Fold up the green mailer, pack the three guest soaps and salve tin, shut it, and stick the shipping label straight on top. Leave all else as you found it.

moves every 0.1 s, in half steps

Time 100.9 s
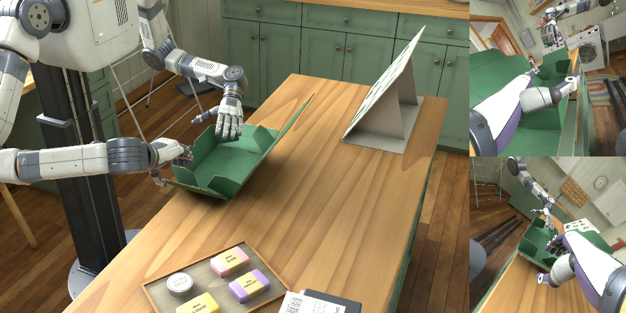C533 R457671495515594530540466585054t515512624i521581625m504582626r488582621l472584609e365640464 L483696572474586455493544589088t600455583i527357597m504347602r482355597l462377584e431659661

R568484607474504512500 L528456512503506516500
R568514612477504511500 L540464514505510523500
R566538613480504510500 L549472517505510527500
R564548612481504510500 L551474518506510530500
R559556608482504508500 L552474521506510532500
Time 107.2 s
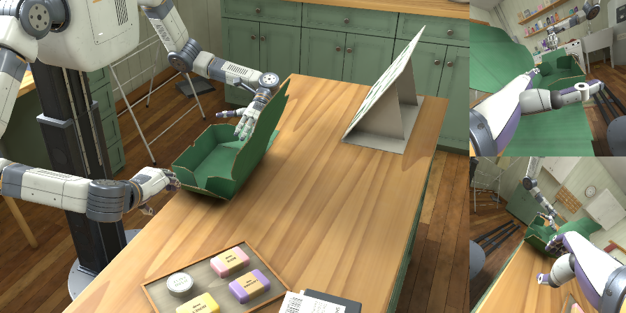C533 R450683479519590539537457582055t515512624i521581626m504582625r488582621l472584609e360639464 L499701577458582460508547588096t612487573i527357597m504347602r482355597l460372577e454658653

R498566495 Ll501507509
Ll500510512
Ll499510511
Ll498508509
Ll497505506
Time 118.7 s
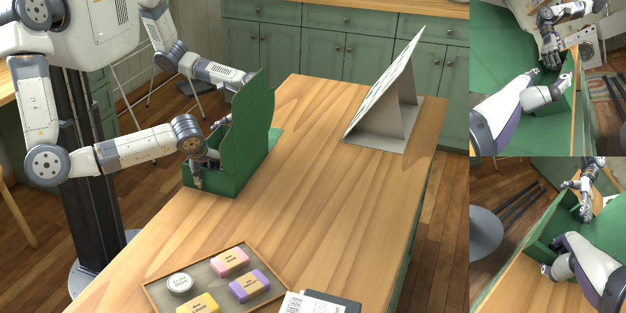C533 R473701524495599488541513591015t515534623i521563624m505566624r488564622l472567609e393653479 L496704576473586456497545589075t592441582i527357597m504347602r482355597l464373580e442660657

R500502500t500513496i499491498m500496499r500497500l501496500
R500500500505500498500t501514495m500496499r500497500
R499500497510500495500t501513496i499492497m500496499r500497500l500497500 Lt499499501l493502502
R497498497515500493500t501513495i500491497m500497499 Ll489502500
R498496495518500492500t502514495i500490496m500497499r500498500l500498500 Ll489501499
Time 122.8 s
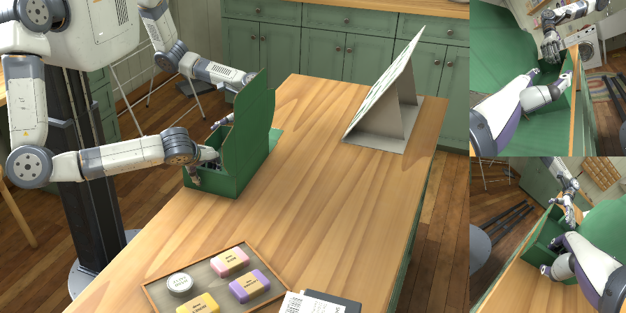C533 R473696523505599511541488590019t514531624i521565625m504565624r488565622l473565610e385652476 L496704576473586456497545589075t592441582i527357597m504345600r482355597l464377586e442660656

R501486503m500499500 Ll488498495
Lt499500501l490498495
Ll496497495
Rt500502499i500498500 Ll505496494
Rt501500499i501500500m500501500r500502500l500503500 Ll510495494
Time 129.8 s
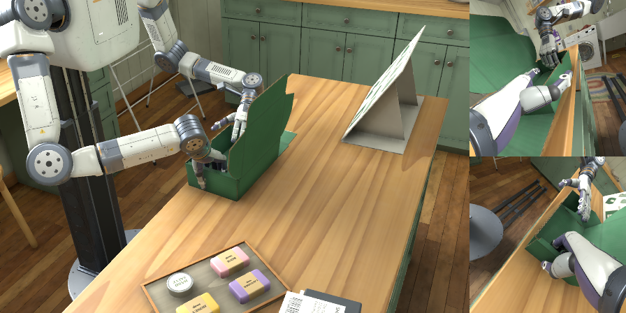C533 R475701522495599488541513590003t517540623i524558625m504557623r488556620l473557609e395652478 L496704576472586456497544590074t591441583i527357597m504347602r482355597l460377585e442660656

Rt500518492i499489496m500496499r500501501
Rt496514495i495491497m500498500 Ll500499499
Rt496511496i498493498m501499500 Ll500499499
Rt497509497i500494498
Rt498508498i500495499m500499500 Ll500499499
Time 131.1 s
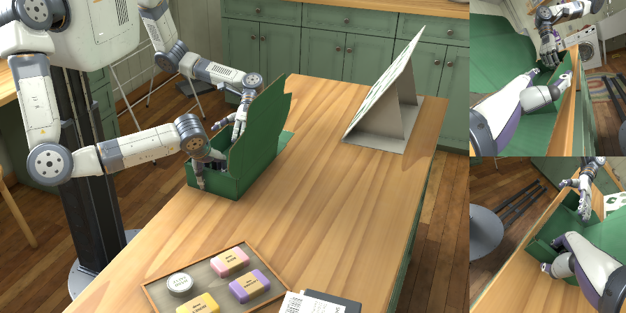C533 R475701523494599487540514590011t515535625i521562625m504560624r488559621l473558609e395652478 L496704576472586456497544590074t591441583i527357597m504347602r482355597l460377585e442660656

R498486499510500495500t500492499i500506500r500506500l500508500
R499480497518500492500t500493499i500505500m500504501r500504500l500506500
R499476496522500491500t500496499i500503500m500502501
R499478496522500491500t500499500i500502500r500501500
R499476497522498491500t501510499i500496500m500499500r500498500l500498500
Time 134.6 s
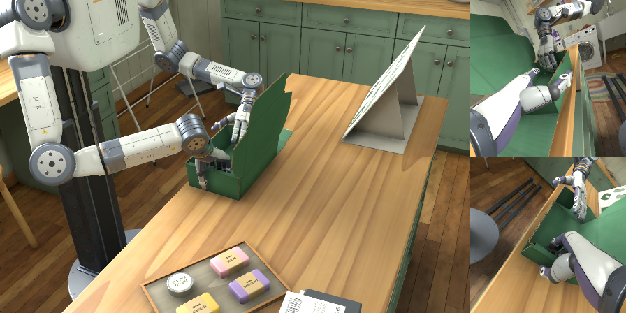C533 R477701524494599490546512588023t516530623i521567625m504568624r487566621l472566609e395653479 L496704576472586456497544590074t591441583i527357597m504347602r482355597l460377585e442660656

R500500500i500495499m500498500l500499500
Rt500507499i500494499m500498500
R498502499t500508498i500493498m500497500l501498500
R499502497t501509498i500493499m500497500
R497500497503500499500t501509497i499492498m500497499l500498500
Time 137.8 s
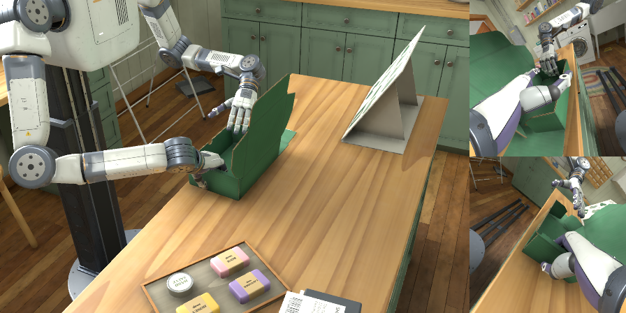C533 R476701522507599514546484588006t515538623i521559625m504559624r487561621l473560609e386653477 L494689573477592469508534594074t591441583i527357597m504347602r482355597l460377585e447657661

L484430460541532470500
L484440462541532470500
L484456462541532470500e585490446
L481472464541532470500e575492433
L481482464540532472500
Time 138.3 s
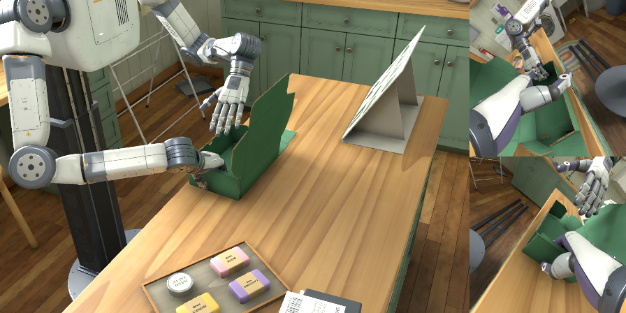C533 R476701522507599514546484588006t515538623i521559625m504559624r487561621l473560609e386653477 L491677566499600506537495593074t591441583i527357597m504347602r482355597l460377585e468653652

L487488472529524478500
L494494487515512488500
hold
L499500502
hold
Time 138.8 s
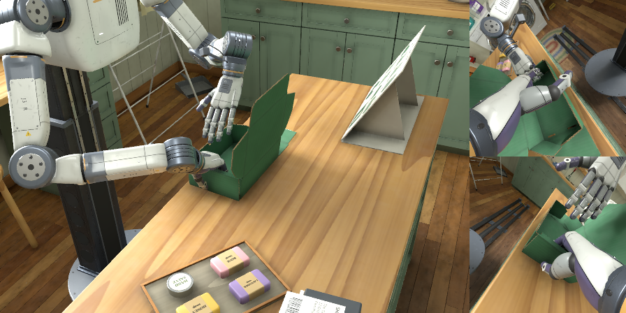C533 R476701522507599514546484588006t515538623i521559625m504559624r487561621l473560609e386653477 L490675563510598518546479586074t591441583i527357597m504347602r482355597l460377585e474652644

Lt491494504m500503504r501503504l501501501
Lr502503503l503501501
Lt491494503m499503504r502503503
Lt492494501m499504504r501503503l500501501
Lt492494501m498504504r498504503l498503503
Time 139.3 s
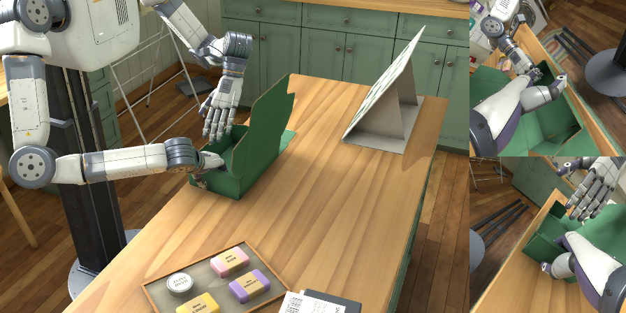C533 R476701522507599514546484588006t515538623i521559625m504559624r487561621l473560609e386653477 L490675563510598518546479587066t582434587i527357597m504350606r484359601l463378586e474652644

Lt492494500m497504504r497504503
Lt492494499m498504503r497504503l498503503
Lt492494499m500504504r497504503l498503503
Lt492494498m502504503r497504503l498503503
Lt493495498m502504503r497504503l498503503
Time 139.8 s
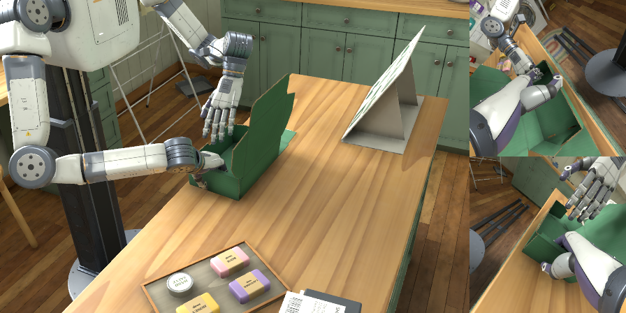C533 R476701522507599514546484588006t515538623i521559625m504559624r487561621l473560609e386653477 L490675563510598518546479587052t568424586i527357597m502357613r480366607l459383591e474652644

Lt494495498m501504503r498504503l498503503
Lt494495498m501504503r499504503l498503503
Lm500504503r500504503l498504503
Lt492497498m500513508r501513507l496509506
L500502500t487497497m500518510r502517509l495515508
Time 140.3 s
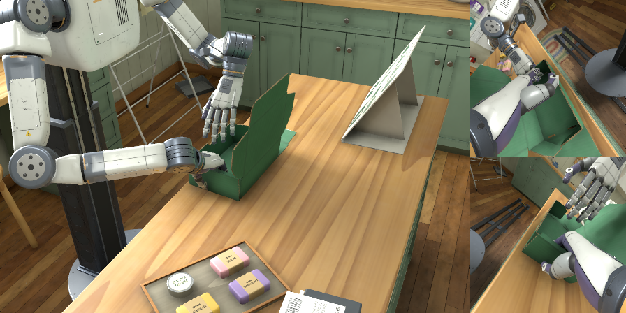C533 R476701522507599514546484588006t515538623i521559625m504559624r487561621l473560609e386653477 L490675563510598518546479587041t559417583i527357597m503366619r478374612l455390597e474652644

L499506497m500518509r502517508l497515508
L499510497m500519507r502518506l501515507
L497510497m500519506r502518505l504514505
L497508497t499500500m501519504r502518503l505514505
L498508495m501520503r503518502l505514503
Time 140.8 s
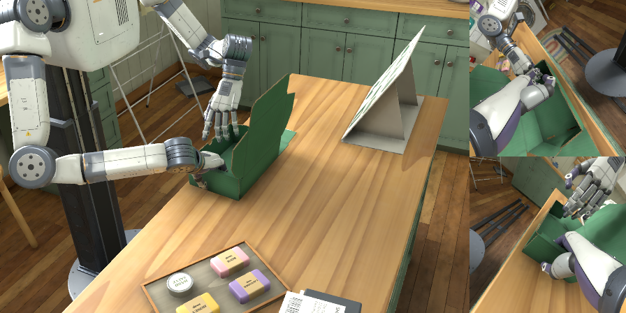C533 R476701522507599514546484588006t515538623i521559625m504559624r487561621l473560609e386653477 L489677562510598518546479587023t548415581i527357597m504397632r482404623l456414608e473653644

L498508495m501520501r503518500l505514502
L498510495m500519500r503518499l505515501
Lm500519498r502517498l505514500
Lm500519497r502517496l506514498
Lt499500501m500518495r502516495l506513497
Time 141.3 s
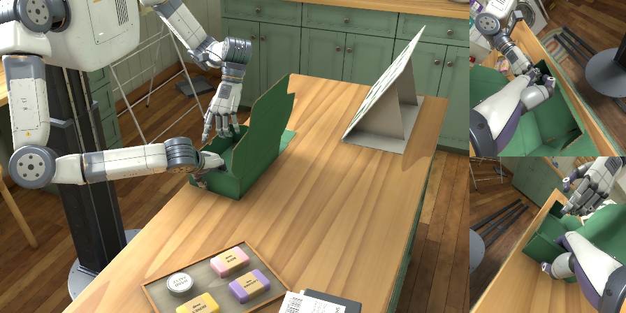C533 R476701522507599514546484588006t515538623i521559625m504559624r487561621l473560609e386653477 L489679561510598518546479587007t547415581i527357597m504429631r486433622l463438609e473653644

Lm500518494r502516494l505512496
Lm500517493r502515493l504512495
L498502495t499500501m501516492r502514492l504511494
L490506481m501516490r502513491l504510494
L480508465t499500500m500515489r502512490l504510493
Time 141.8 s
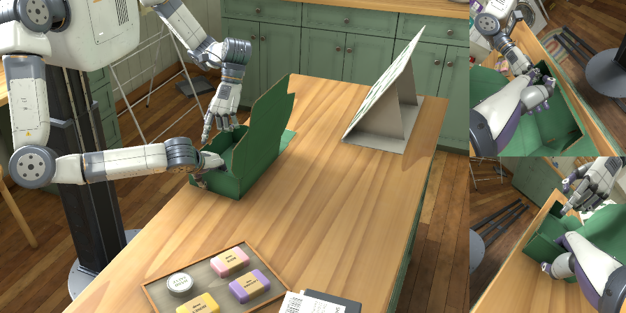C533 R476701522507599514546484588006t515538623i521559625m504559624r487561621l473560609e386653477 L488679560510598518546479587000t546415583i527357597m505457619r489457610l472456601e473653643

L475510457t500500499m500514488r502512489l504510492
L477510458t502500498m500511488r501511488l504510491
L479512463t503499497m500507490r501509488l505508491
L485514471m500504493r501508487l503508490
L488516479t499501501m500502494r501506489l502505491
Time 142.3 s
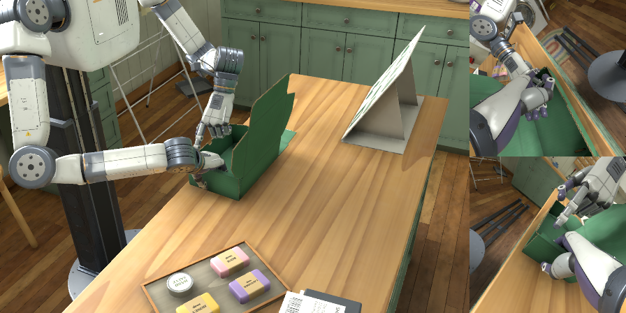C533 R476701522507599514546484588006t515538623i521559625m504559624r487561621l473560609e386653477 L483682551510598519546479587000t548414580i527357597m505473602r491474591l478471587e472656635

L492514487t491503506m500501494r501503491l501503493
L496508494t488503507m500500495r500501493l500502494
Lt487502505m500500495r500499495l499501494
Lt489500503m500500495r500499495l499500495
Lt492500501m500500494r500498495l499500495
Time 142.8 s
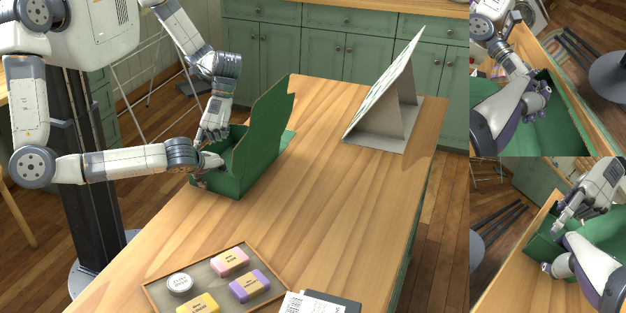C533 R476701522507599514546484588006t515538623i521559625m504559624r487561621l473560609e386653477 L482684549510598518546479587000t533417587i527357597m505474593r492476579l478475576e471656634

L500500500t495499500m500500494r500498495l500499495
L498504499t496499500m500499495r500498495l500499495
L499508497m500499495r500498495l500499496
L497512497m500499495r499498495l500498496
L499512497m500499495r499498496l500498496
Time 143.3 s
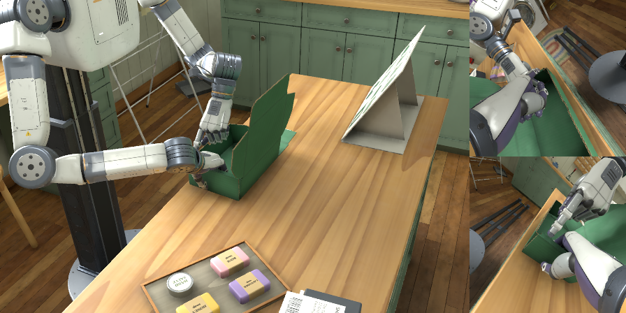C533 R476701522507599514546484588006t515538623i521559625m504559624r487561621l473560609e386653477 L482685549510598518546479587000t526416588i527357597m505473585r492473571l478473569e471656634

L499510497m500498495r499497496l500498496
L500510500m500498496r500497496l500498496
L500510500m500498496r500497496l500498496
L500510500m500498495r500497496l500498496
L500510500i499502501m500498495r500497497l500497496
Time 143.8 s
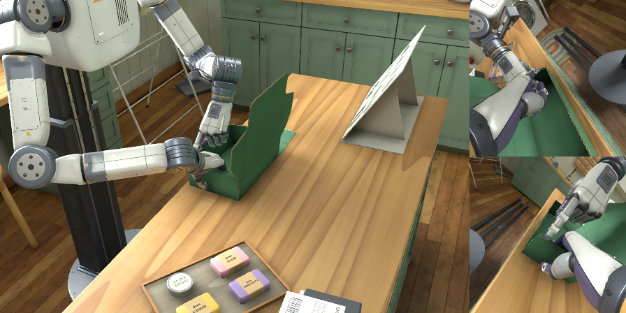C533 R476701522507599514546484588006t515537624i521558625m504559624r487561621l473560609e386653477 L482687549510598518546480587000t526416588i527355595m505470576r491468563l477469562e470657634

L500512500m500497496r499496497l500497496
Rt501505499m500498500l499500500 L501514503i498504504m500497496r499496497l500497497
L501512503i498505506m500497496r499497497l499497497
Li498505508m500497496l499497497
Li499505507m500497496r500499499
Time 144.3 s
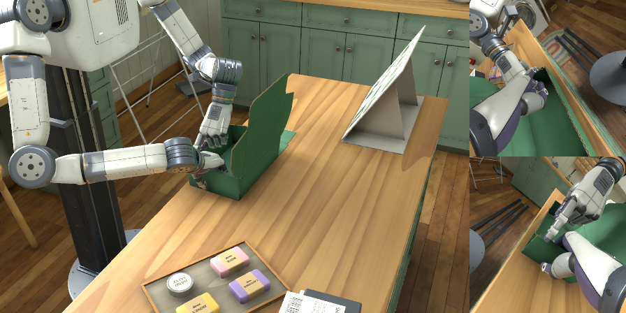C533 R476701522507599514546484588006t515537624i521558625m504558624r487561621l472560609e386653477 L482688548509598516546481587000t526416588i526354594m505465569r490463559l476464556e469657635

Lm500497497
Li500509511m500496497l500499499
Li500512512m500497497
L502508505i500511512
L504510506i500508509
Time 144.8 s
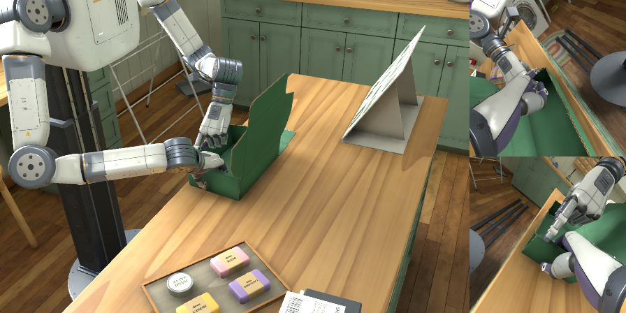C533 R476701522507599514546484588006t515537624i521558625m504558624r487561621l472560609e386653477 L482688548509598515546482587000t526416588i527356596m505460564r490462558l476463554e469657635

L506512508i500508509
L506512508i500506507
L506510508i500504504
L506512508i500502502
Li499502502
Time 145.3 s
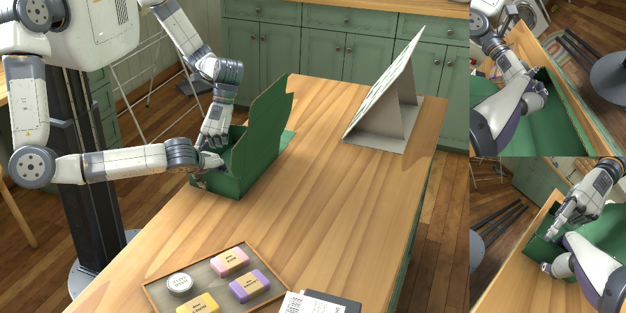C533 R476701522507599514546484588006t515537624i521558625m504558624r487561621l472560609e386653477 L482689549509598516546482587000t526416588i528352592m505460564r490462558l476463554e469657636

L502512505i498506507
L502512505i497511513
L502512505505498498500i497512514
L504514506i497512514
Li497512514
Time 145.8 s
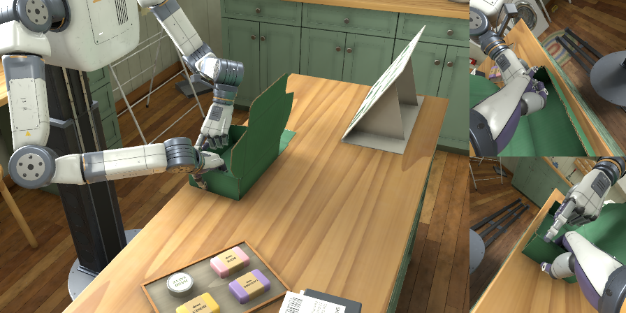C533 R476701522507599514546484588006t515537624i521558625m504558624r487561621l472560609e386653477 L482689549508598515546483587000t526416588i527352590m505460564r490462558l476463554e469657636

hold
hold
L504502506i498512514
L502492505
Rt502506498m500497499 L502484505i498512514e505500487
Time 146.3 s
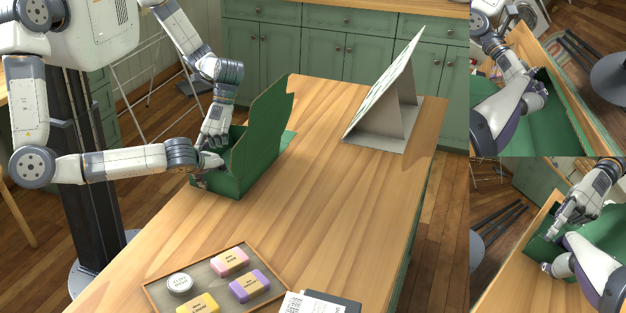C533 R476701523507599514546484588006t515538624i521559625m504559625r487561621l472560609e386653477 L482688549508598515546483587000t526416588i527354594m505460564r490462558l476463554e469657636

Ri500495499 L503482503i498513513
Rt501504499 L504486506i498512511
Rt499504499i500493498m500498499 L506492508i499508507
Rm500500501 Li500499499
Rt496505498i500493498m500501501 Li501491491
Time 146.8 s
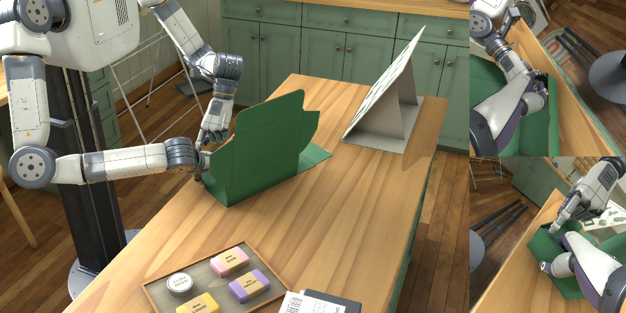C533 R476701523507599514546484587006t518538624i521561626m504556624r487561621l472560609e386653477 L483686550509598518545480587000t526416588i526363603m505460564r490462558l476463554e470657636

Li502488486
hold
Li501499499
L500502500i500503505
L500504500
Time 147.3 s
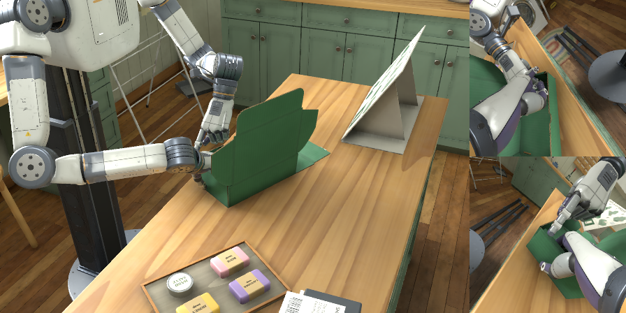C533 R476701522507599514546484587007t518537624i521560626m504557625r487561621l472560609e385653477 L483686551510598518545479587000t526416588i528353592m505460564r490462558l476463554e470657636

Rt495505498 L500508500i499503503
L500510500i500500499
L500510500i500498497
L501510503i500495493
L501510503i500495493
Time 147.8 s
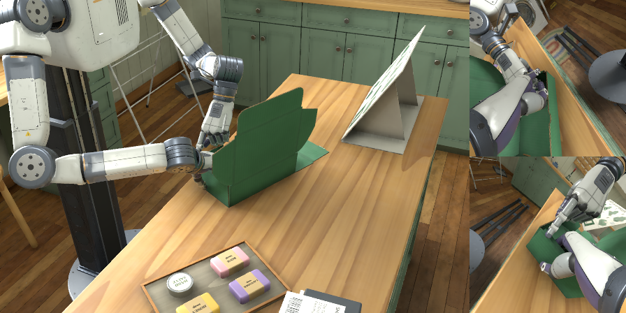C533 R476701522507599514546484587007t517537624i521560626m504557625r487561621l472560609e385653477 L483687551509598518545480587000t526416588i527356597m505460564r490462558l476463554e469657636

L502510501i500495493
L500510500i500495493
L500510500i500496493
L500508500i500499498
L500508500i500505507
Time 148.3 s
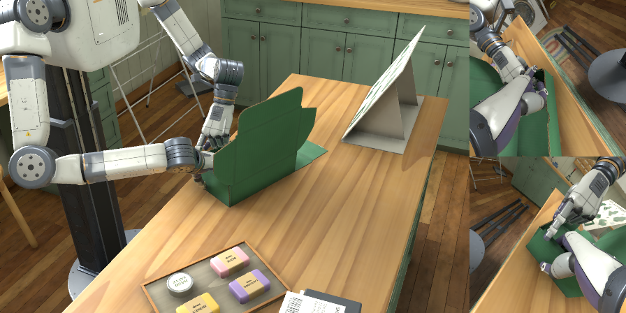C533 R476701522507599514546484587007t517537624i521560626m504557625r487561621l472560609e385653477 L483690551510598518545479587000t526416588i527350587m505460564r490462558l476463554e469657636

L500506500i500506509
Li500509511
Li499512514
Li499512514
Li499513514
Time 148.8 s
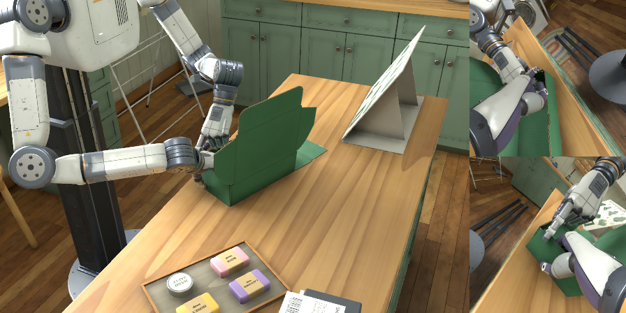C533 R476701522507599514546484587007t516537624i521561626m504557625r487561621l472560609e385653477 L483690550509598517545481587000t526416588i527354594m505460564r490462558l476463554e469657637

Rt497506498i500491497 Lt501501500i499505506
Rt498511497i500488496m500498499l500499500 L504498506
Rt499512496 L504488506t501501500
Ri500487495m500497499 L503480503i498505505
Rt498511496i499486495r500499500 L504474501t501500499i498504505
